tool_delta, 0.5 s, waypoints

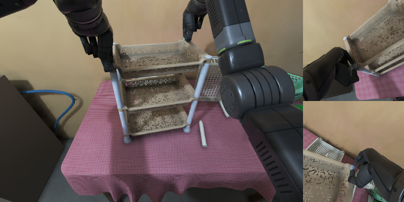R 133 164 540, 0 100 0, 2 0 100, 7, tips 17 30 106, 18 61 108, 6 43 73, -10 40 65, -21 39 59. L -107 165 319, 0 100 0, 20 0 -98, 8, tips 17 -30 106, 18 -61 107, 6 -44 72, -10 -40 65, -21 -39 58. Base. Head 0 31. Camera 513, 0 66 75, 100 0 0

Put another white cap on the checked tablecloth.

R500500484500499499498t501500500i500498499m500500498r500500499l500501498 L500500484500500500497t501498500i500502500m500500499r500499499l500500499 B500500500
